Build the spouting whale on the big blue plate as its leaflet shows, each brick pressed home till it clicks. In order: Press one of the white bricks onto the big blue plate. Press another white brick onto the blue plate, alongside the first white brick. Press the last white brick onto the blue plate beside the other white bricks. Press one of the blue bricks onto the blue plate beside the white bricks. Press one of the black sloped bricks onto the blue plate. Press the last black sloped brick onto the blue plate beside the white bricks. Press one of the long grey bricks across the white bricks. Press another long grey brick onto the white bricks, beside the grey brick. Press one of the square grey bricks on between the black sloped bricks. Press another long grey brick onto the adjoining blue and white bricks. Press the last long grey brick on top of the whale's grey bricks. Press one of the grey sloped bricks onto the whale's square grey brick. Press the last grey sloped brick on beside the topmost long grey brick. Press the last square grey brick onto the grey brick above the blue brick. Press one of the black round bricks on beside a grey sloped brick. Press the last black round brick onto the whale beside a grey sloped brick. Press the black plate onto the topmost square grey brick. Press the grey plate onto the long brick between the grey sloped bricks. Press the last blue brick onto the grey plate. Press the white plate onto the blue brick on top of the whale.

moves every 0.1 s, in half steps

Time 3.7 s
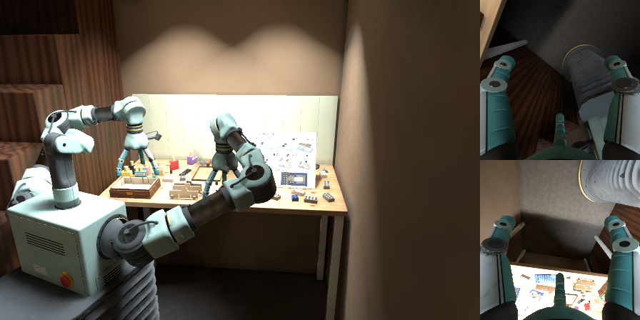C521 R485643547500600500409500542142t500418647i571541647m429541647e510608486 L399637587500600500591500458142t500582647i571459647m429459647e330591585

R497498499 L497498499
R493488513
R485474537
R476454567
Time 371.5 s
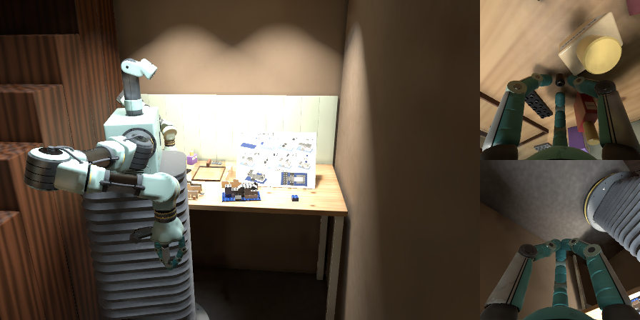C521 R448665472501600500499500600000t500494646i507505646m494505646e383585457 L397702751501600500404500529024t500520647i518490647m483490647e351594730

Lt500489500i490506500m509505500
Lt500496498i494503498m506503498
Lt500496497i493505496m505503497
Lm504502497
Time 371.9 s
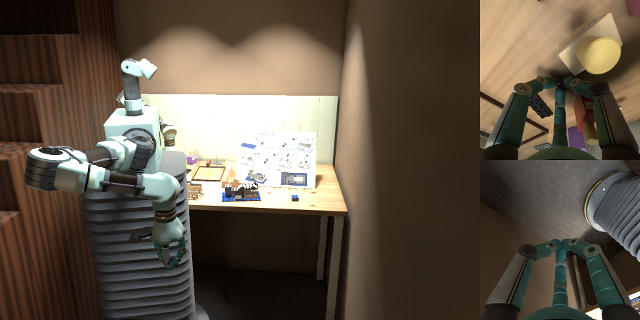C521 R448665472501600500499500600000t500494646i507505646m494505646e383585457 L397702750501600500404500529012t500516647i512491647m490495645e351594730

L500496500t500493498i494507497m505503498
L500490500m503502499
L500484500
L499476498
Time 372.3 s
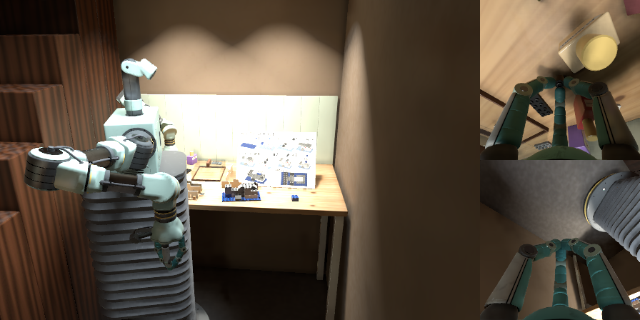C521 R448665472501600500499500600000t500494646i507505646m494505646e383585457 L397701751501600500404500529010t500515647i512491647m492496645e351593729

L499472498t500494497i495508496m502501499
L499468498t500495498i496507497m501500500
L498472501
hold
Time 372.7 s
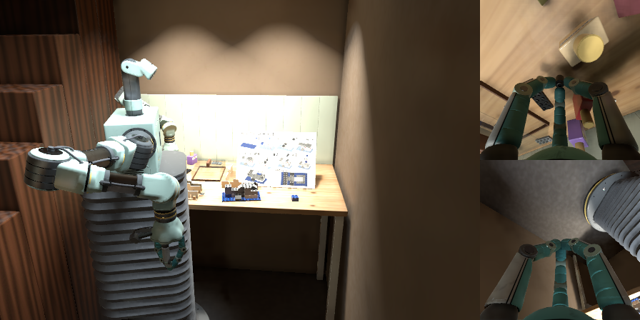C521 R448665472501600500499500600000t500494646i507505646m494505646e383585457 L397697751501600500404500529010t500515647i513491647m492495645e349591728

Li496507497
hold
hold
L505464497500502500500m501501499
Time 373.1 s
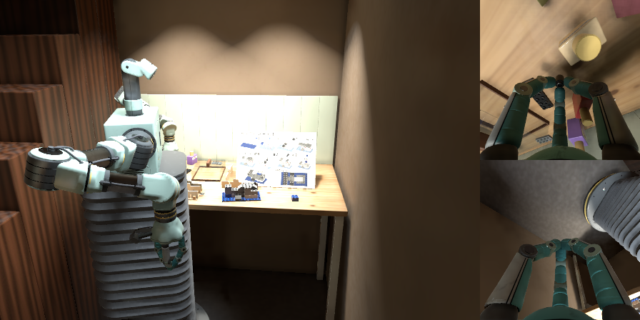C521 R448665472501600500499500600000t500494646i507505646m494505646e383585457 L397696751501600500404500529010t500515647i513492647m492495645e349591728

L514430493500504500500i495507497
L544400481500512500500
L578394468500520500500e514472502
L617410453500528500500t500494497i495508496m501502499e543494523
